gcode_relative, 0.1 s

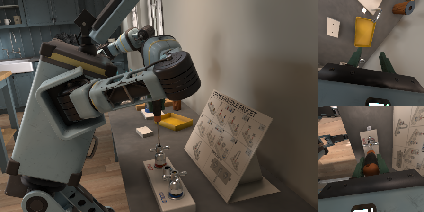R 322 -147 267, -1 0 -100, 100 5 -1, 33. L 467 350 314, 30 6 -95, 88 36 30, 50. Base. Camera 111 -1109 570, 21 93 -29, 97 -24 -7

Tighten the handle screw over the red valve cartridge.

T1 G91 G1 X-0.3 Y0.0 Z0.4 A0.0 B0.1 C12.4 S0.0
